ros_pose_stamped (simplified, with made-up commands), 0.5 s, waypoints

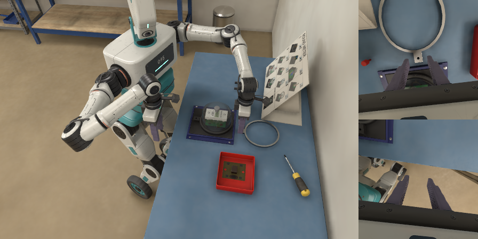R 321 -270 179, 0 0 -100, 39 -92 0, 50. L 550 53 39, -1 0 -100, 39 -92 0, 49. Base. Camera 830 -787 1057, -40 53 -75, 82 56 -5
right_pose: {position: {x: 0.3208, y: -0.2695, z: 0.1786}, orientation: {x: -0.981, y: -0.196, z: -0.001, w: 0.000}}
right_gripper: {position: 0.0497}
left_pose: {position: {x: 0.5502, y: 0.0531, z: 0.0390}, orientation: {x: -0.980, y: -0.198, z: 0.003, w: 0.001}}
left_gripper: {position: 0.0488}
base: {forward: 0.0000, left: 0.0000, turn_left: 0.000}

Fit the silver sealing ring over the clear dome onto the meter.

right_pose: {position: {x: 0.3207, y: -0.2696, z: 0.1786}, orientation: {x: -0.981, y: -0.196, z: -0.001, w: 0.001}}
left_pose: {position: {x: 0.5524, y: 0.0537, z: 0.0203}, orientation: {x: -0.979, y: -0.202, z: 0.001, w: 0.001}}
